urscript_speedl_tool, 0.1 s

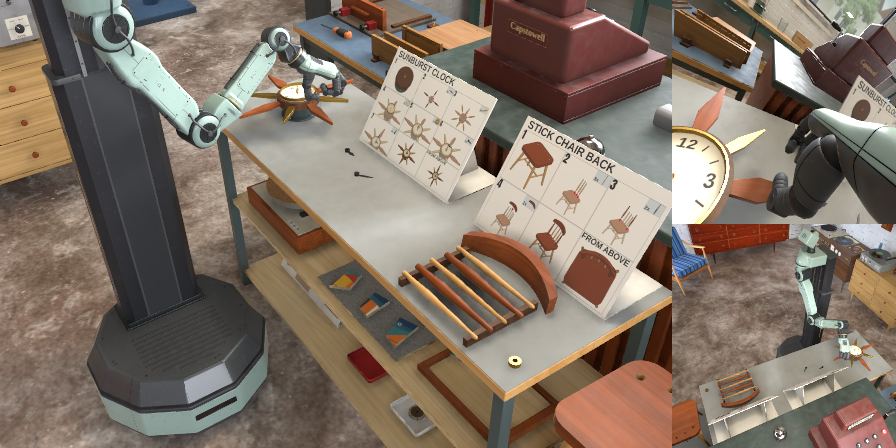R -82 1007 2000, 6 100 3, 98 -6 16, 21, tips 22 28 129, 23 84 130, 8 52 90, -13 49 80. Base. Camera 1105, -3 60 80, 100 5 0

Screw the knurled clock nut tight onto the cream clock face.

speedl(in_tool([0.000, 0.000, 0.000, 0.00, 0.00, 0.00]), a=5)
rq_move(208)
set_thumb([0.000, 0.000, 0.000])
set_index([0.000, 0.000, 0.000])
set_middle([0.000, 0.000, 0.000])
set_ring([0.000, 0.000, 0.000])
set_base([0.046, 0.000, -0.01])
